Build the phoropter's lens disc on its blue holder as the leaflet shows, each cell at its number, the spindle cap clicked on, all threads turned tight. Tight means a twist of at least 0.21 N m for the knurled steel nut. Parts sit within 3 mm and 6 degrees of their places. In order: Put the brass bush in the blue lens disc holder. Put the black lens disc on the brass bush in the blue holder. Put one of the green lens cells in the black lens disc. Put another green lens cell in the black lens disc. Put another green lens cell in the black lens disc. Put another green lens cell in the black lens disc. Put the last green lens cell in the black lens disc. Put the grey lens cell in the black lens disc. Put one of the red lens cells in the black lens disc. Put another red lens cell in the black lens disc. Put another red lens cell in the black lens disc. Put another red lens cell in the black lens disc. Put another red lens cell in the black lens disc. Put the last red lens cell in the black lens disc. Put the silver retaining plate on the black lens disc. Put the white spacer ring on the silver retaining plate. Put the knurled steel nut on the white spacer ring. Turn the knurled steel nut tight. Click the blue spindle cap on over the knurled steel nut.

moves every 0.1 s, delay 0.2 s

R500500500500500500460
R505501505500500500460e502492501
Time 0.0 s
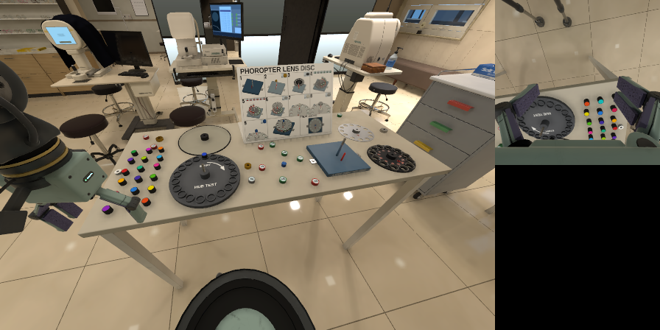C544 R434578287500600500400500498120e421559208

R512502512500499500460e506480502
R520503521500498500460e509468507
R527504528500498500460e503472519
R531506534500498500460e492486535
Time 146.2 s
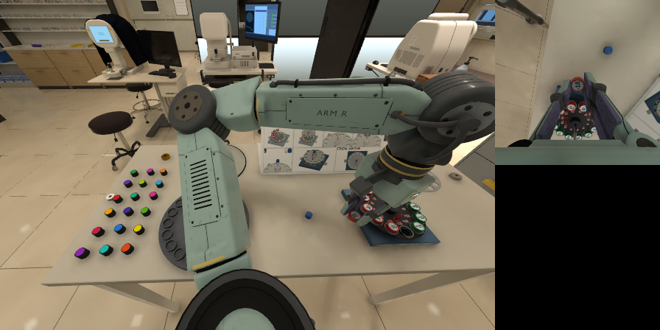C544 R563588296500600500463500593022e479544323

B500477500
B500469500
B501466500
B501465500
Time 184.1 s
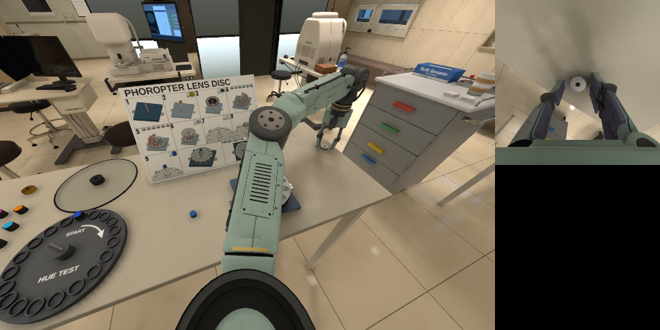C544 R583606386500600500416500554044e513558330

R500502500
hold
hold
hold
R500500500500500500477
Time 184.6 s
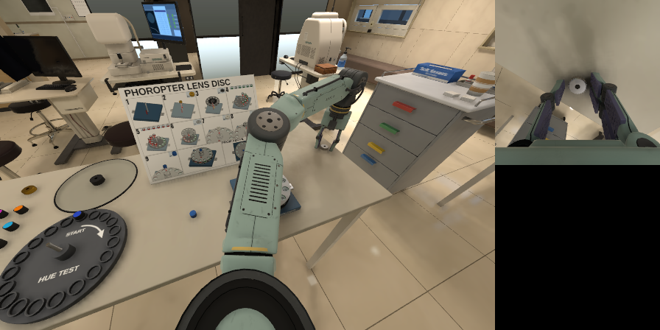C544 R583608386500600500416500554044e512559330

hold
hold
hold
hold
hold
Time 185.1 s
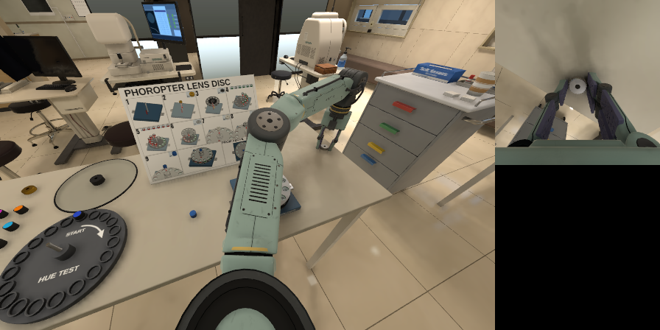C544 R583608386500600500416500554030e512559330

hold
hold
R500500500500500500490
hold
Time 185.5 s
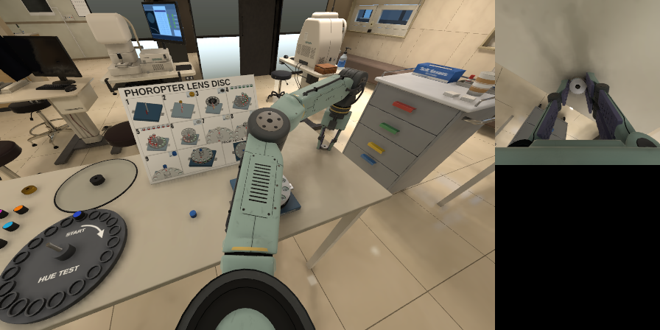C544 R583608386500600500416500554028e512559330

hold
hold
hold
R499490500500494500500
R497479498500487500500
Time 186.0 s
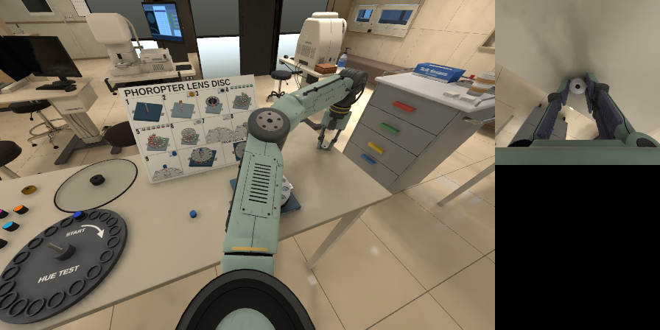C544 R583608386500600500416500554028e512559330

R488472489500481500500e484480495
R477473480500477500500e467476495
R469475473500472500500e457476494
R466478470499470500500e454478491
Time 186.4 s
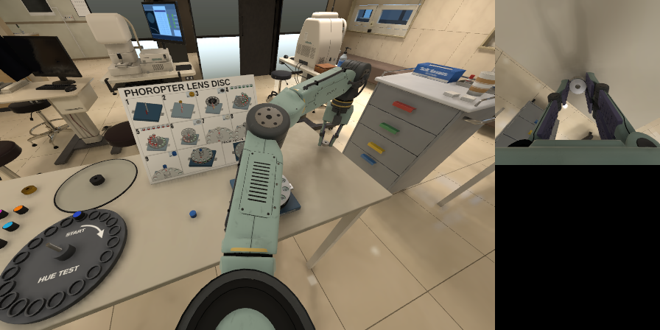C544 R580601384500600500408500539028e510554329

R464481468498469500500e453487491
R463483468498469500500e455492490
R462484467499468500500e454497489
R462484467499469500500e457494486
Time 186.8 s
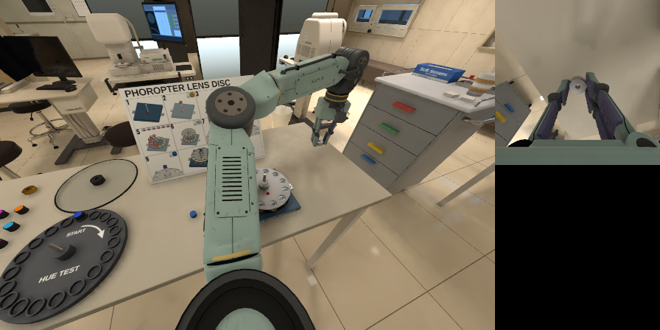C544 R567592372500600501400500498028e490546326

R462486467499469501500e459497485
R462486467499469501500e460498483
R462488467498469500500
R461488466498469500500
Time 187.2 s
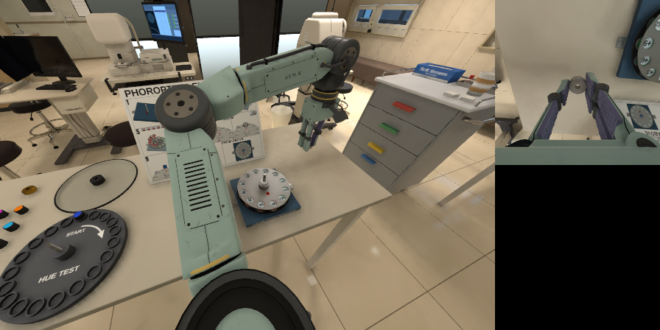C544 R551585359500600501411501454028e471544320

R461489466499469500500e462499475
R461491466499468500500e462501473
R461494467499469500500
R461495467499470500500
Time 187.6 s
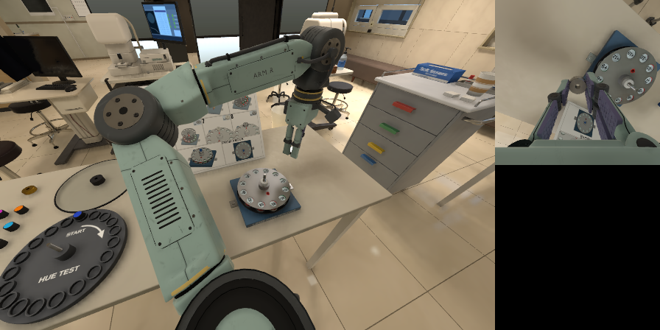C544 R534580344500600501441501419028e454542310

R467499471499474500500
R473502477499477501500
R482506484499482501500
R490507490499488500500
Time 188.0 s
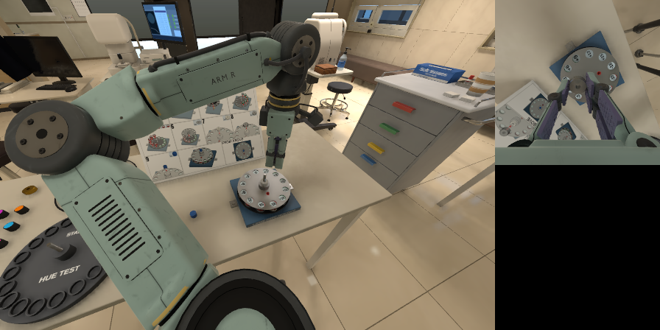C544 R519578331501600501480501402028e439540294

R495508496
R498506499
R500504500
hold
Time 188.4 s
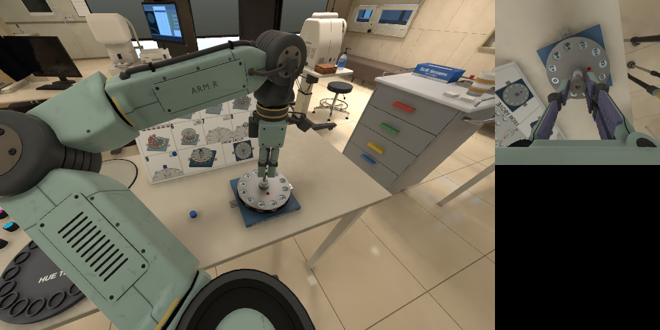C544 R513581326500600500499500400028e434540287

R500501500
hold
hold
hold
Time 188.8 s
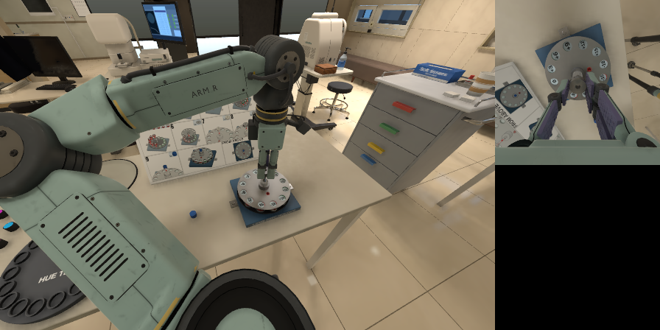C544 R513582326500600500498500400028e434540287

R500500500500494500500
R500502500500490500500
R500503500500493500500
R500504500
R500504500
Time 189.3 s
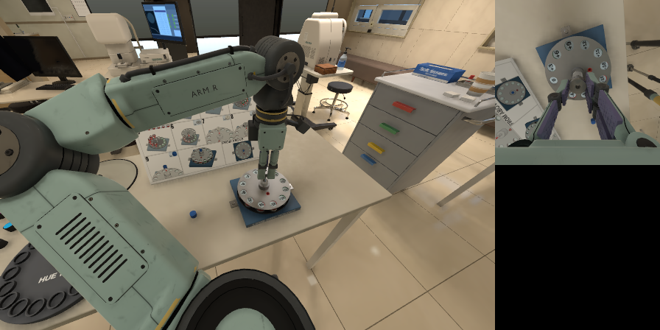C544 R513583326500600500506500400028e434539287

R500503500
hold
hold
hold
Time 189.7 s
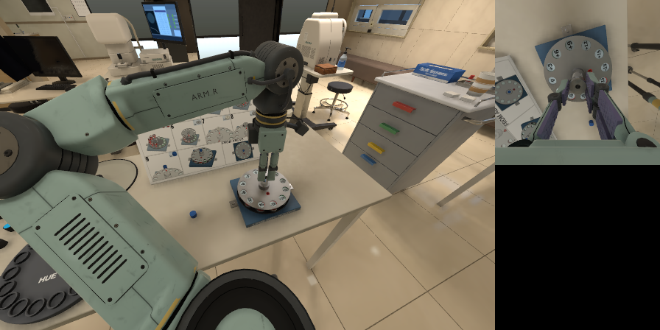C544 R513584326500600500508500400028e434539286

R500504500
R500508500
R500510500
R501511500
R501508500
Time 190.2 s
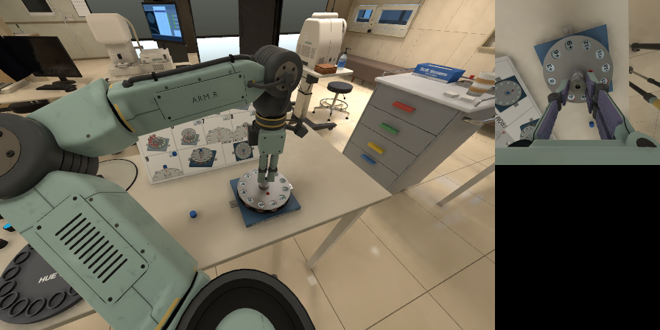C544 R513586326500600500508500400028e433540287

R500504500
hold
hold
R500501500500524500500e498512508
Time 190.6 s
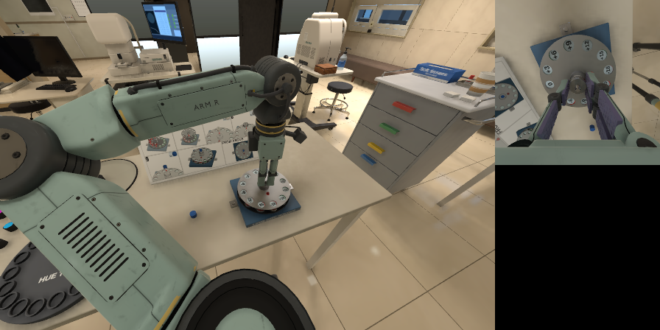C544 R513589326500600500508500400028e433541287

R500501500500548500500
R500501500500558500500
R500501500500559500500e500528519
R500501500500559500500e500514509
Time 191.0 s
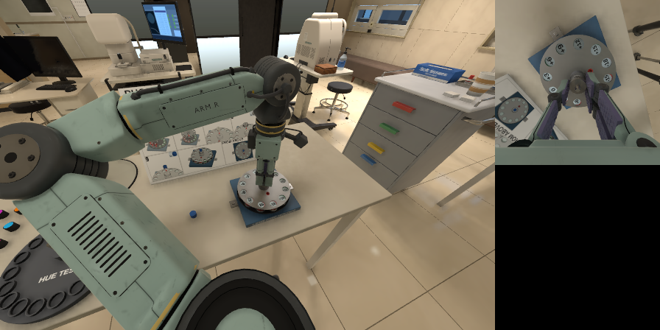C544 R513589326500600500474500404028e432547291

R500501500500560500500e500504502
R500501500500559500500e500499499
R500501500500560500500e500497498
R500501500500559500500e500502501
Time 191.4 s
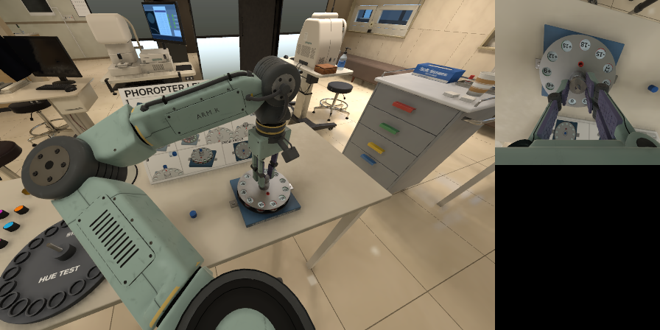C544 R513589326500600500409500458028e432554296

R500501500500559500500e500502501
R500501500500560500500e501498499
R500501500500558500500e500499499
R500501500500559500500e500499499
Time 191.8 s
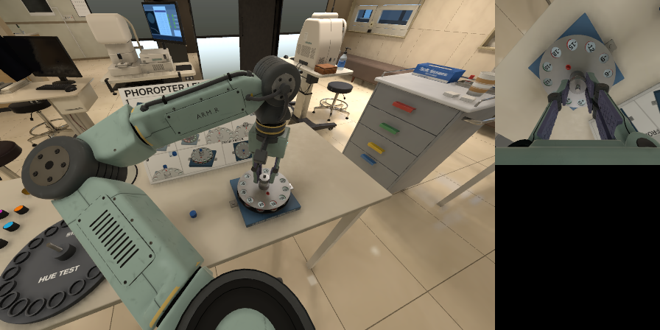C544 R513589326500600500410500543028e432554296

R500501500500559500500e500502501
R500501500500559500500e500502501
R500501500500561500500e500502501
R500501500500559500500e500499499
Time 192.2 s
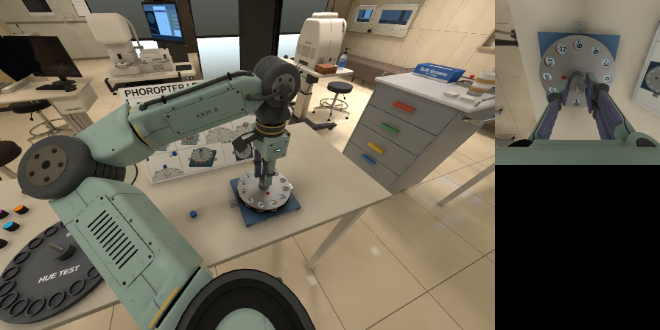C544 R513589326500600500474500596028e432553295

R500501500500560500500e500502501
R500501500500559500500e500502501
R500501500500560500500e500497498
R500501500500560500500e500498499
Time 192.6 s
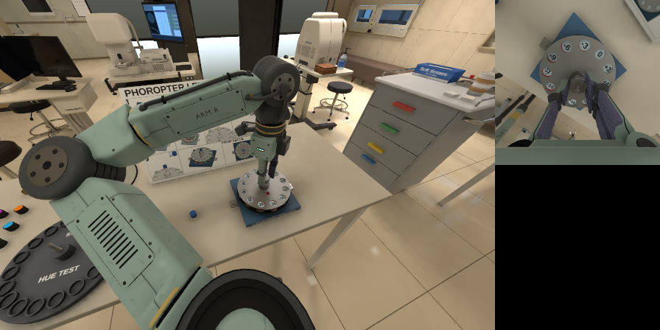C544 R513589326500600500558500581028e432554296

R500501500500559500500e500500500
R500501500500559500500e500502501
R500501500500558500500e500500500
R500501500500559500500e501509506
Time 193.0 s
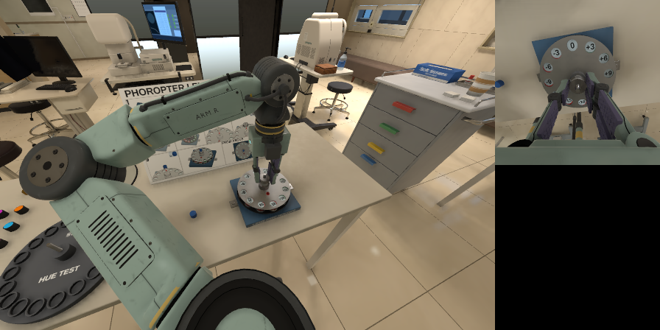C544 R513590326500600500600500506028e432554295

R500501500500556500500e501507505
R500501500500535500500e500500500
hold
R500501500500502500500
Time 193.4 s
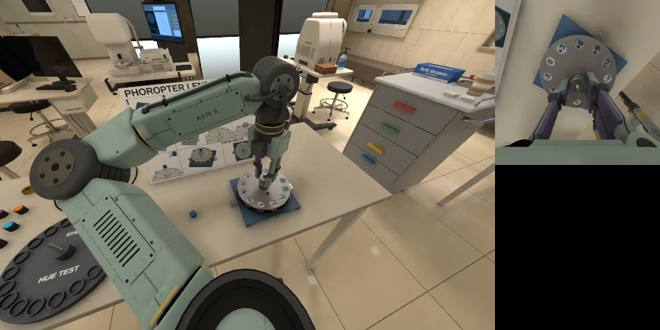C544 R513589326500600500571500430028e432556297

hold
R500501500500496500510
R500501500500475500509e500486491
R500500500500453500500e500473482
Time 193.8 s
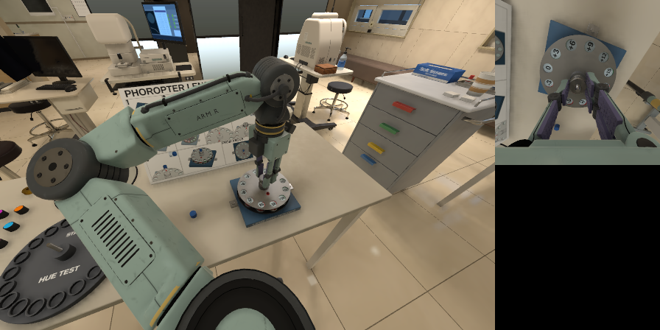C544 R513590326500600500562500422028e432555296

R500499499500443500500
R500499500500442500500e501483488
R500500500500441500500e500495496
R500500500500441500500e499504502
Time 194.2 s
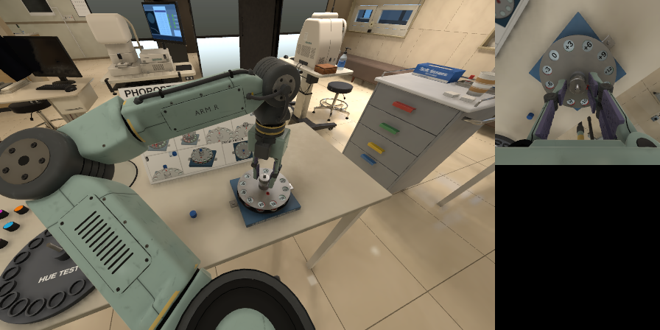C544 R513590326500600500594500467037e432546291

R500500500500440500500e499501500
R500500500500442500500e500499499
R501500500500442500500e500497498
R501500500500441500500e500499500
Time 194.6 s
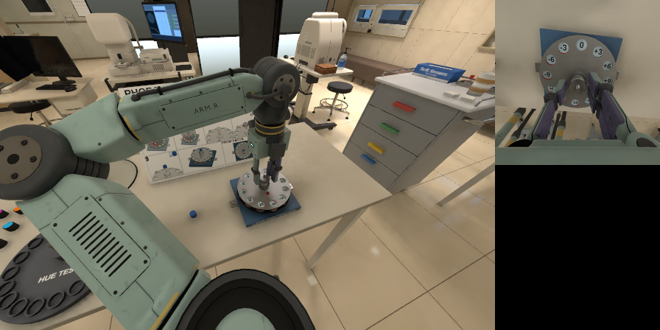C544 R513590326500600500585500552037e432545290

R500500500500440500500e500501501
R500500500500440500500e500504503
R500500500500440500500e501499499
R501500500500441500500e501497498
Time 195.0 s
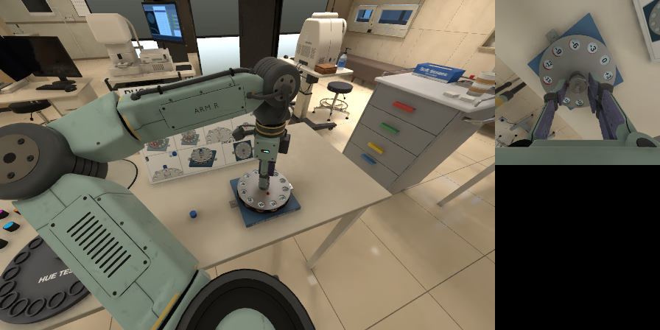C544 R513590326500600500516500599037e432545289

R500500500500441500500e500500500
R500500500500440500500e500504504
R500500500500440500500e500501501
R500500500500442500500e501499500
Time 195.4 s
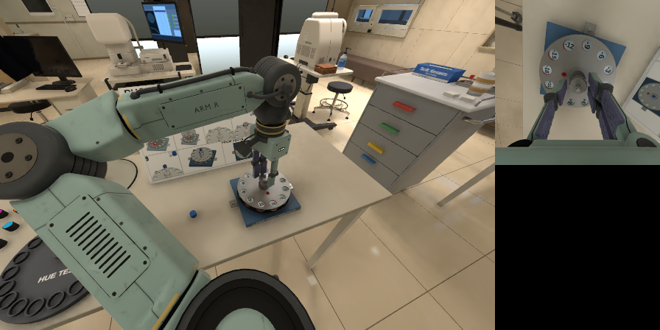C544 R513589326500600500434500576037e432544289

R500500500500440500500e500500500
R500500501500441500500e500501501
R500500501500441500500e500501501
R500500500500441500500e500501501
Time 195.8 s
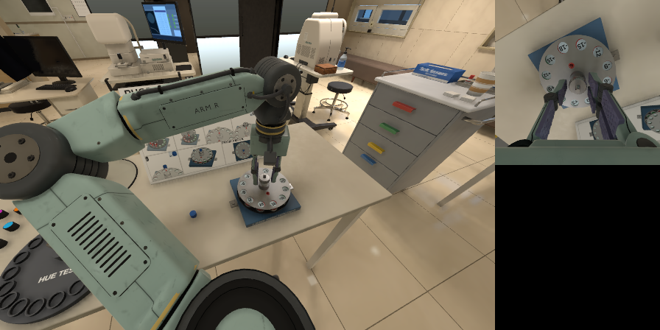C544 R513590326500600500400500497037e432545290

R500500500500441500500e500497498
R500500500500442500500e500496497
R500500500500442500500e501489491
R499500500500445500500e500492493
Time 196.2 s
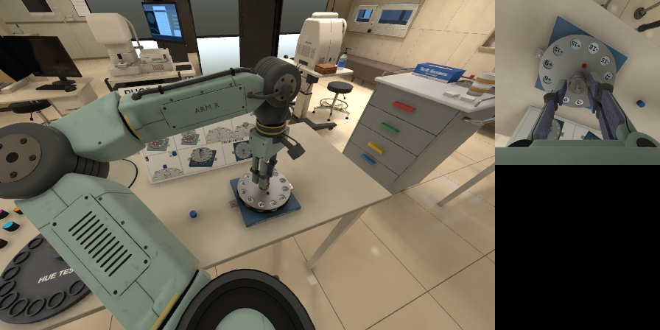C544 R513590326500600500439500421037e433544290

R499500500500465500500
hold
R500500500500498500500
hold
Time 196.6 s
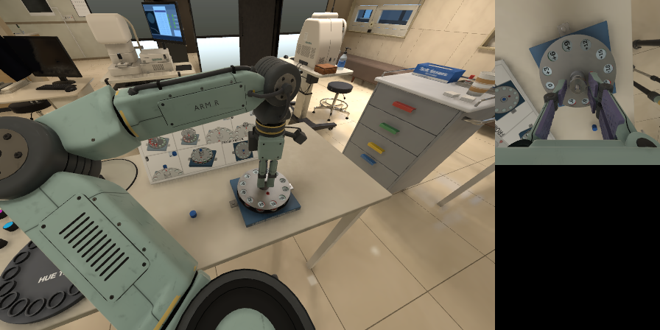C544 R513590326500600500507500400037e433541287

hold
R500500500500525500484
R500500500500549500500
R501501500500558500500
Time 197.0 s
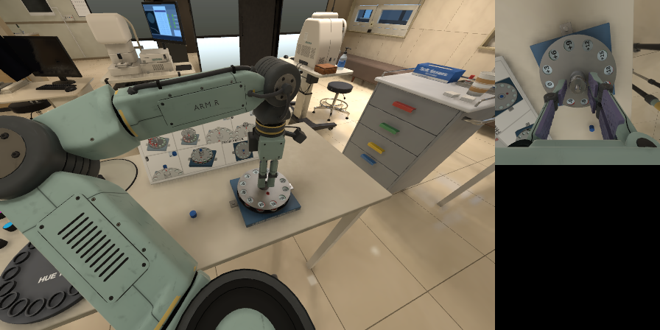C544 R513590326500600500504500400037e433541287

R501501500500560500500e500524517
R501501500500559500500e501507505
R501501500500559500500e500503502
R500501500500559500500e501501501
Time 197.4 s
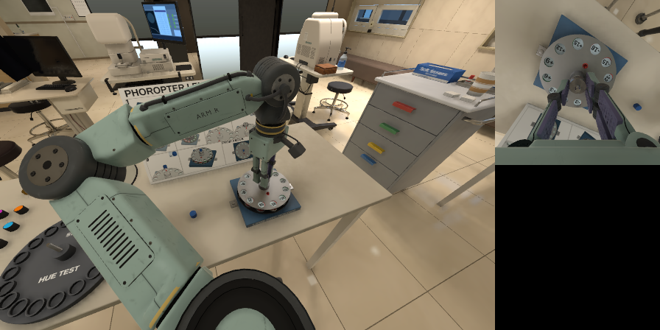C544 R513590326500600500428500431028e432553295

R500501500500559500490e500497498
R500501500500560500500e500498499
R500501500500559500500e500500500
R500501500500560500500e500502501
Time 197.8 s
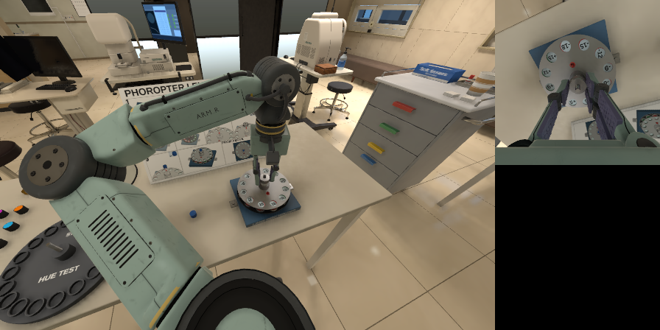C544 R513590326500600500401500511028e432553295

R500501500500559500500e500499499
R500501500500559500500e500500500
R500501500500559500500e500500500
R500501500500559500500e500502501
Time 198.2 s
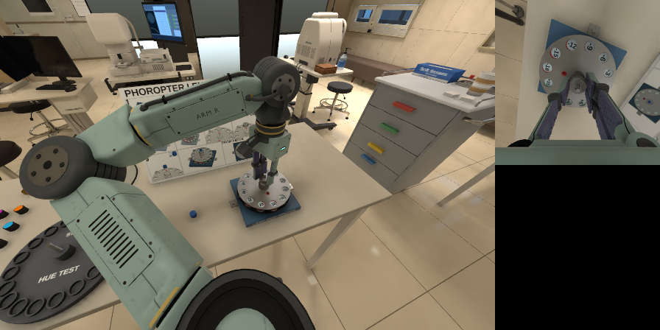C544 R513590326500600500445500584028e432553295

R500501500500560500500e500500500
R500501500500559500500e500497498
R500501500500559500500e500501500
R500501500500559500500e500502501
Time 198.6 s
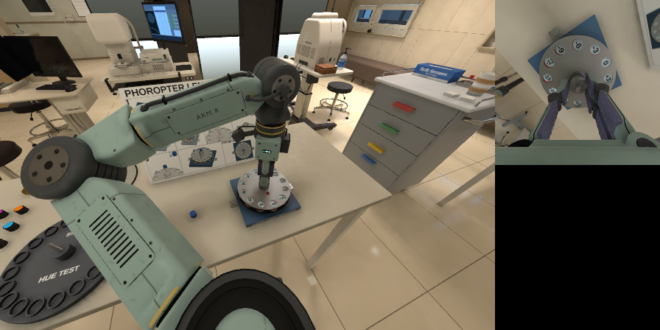C544 R513590326500600500529500596028e432554296

R500501500500560500500e500500500
R500501500500559500500e500498499
R500501500500559500500e500498498
R500501500500560500500e500502501
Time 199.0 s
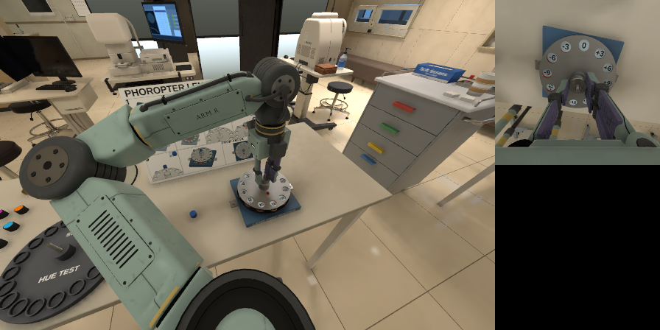C544 R513590326500600500592500539028e432554295

R500501500500560500500e500503502
R500501500500560500500e500505503
R500501500500556500500e501506504
R500501500500535500500
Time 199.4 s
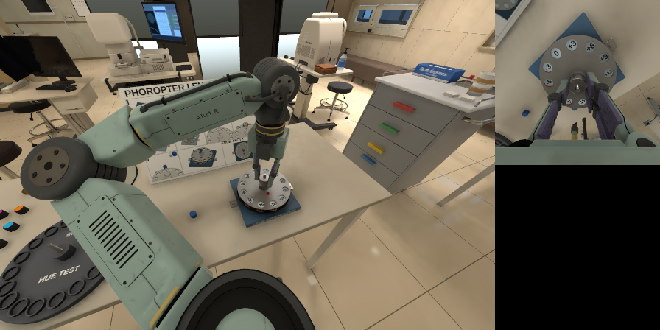C544 R513590326500600500589500454028e432554295

R500501500500513500500
hold
hold
R500501500500475500510e500484490
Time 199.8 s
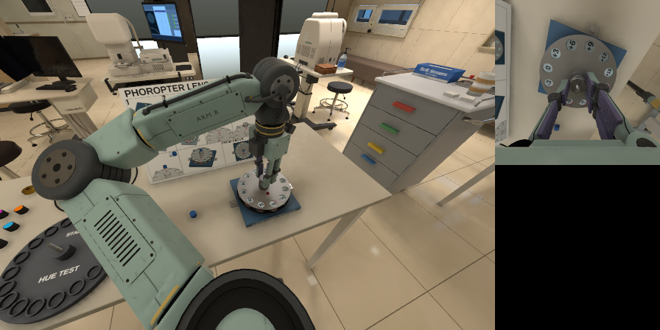C544 R513590326500600500562500422028e432556297

R500501500500451500509e499470480
R500501500500441500500e501466477
R500501500500441500500e501480486
R500501500500439500500e501494496
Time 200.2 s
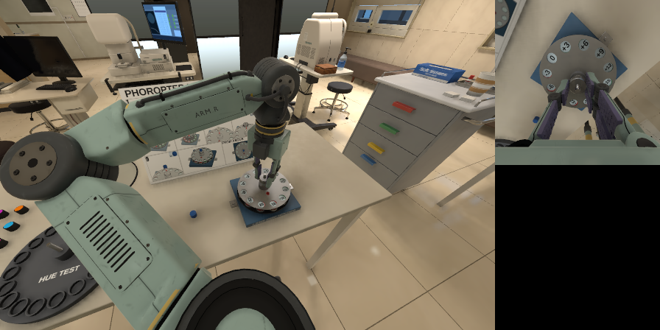C544 R513590326500600500590500456028e432550293

R500500500500441500500e500503502
R500499500500441500500e500498499
R501499500500441500500e501497499
R501500500500440500500e500500500
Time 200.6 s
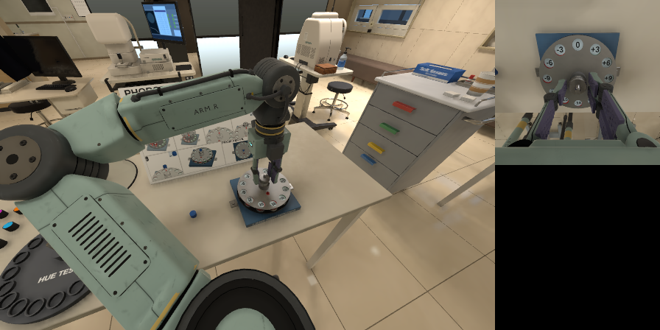C544 R513590326500600500591500541037e432545290

R500500500500441500500e500504503
R500500500500440500500e500501501
R500500500500441500500e500499500
R500500500500441500500e500500500
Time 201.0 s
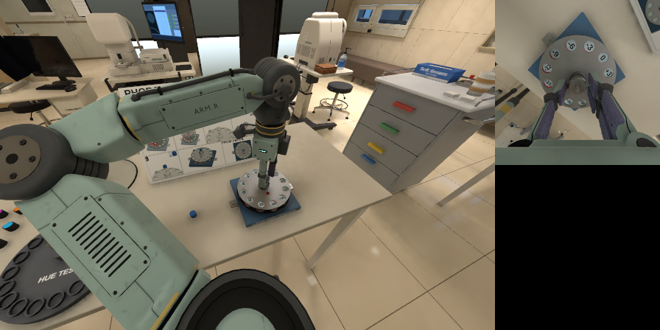C544 R513590326500600500526500597037e432545290

R500500500500441500500e500501501
R501500500500441500500e501501501
R501500500500440500500e501501502
R500500500500441500500e501497498
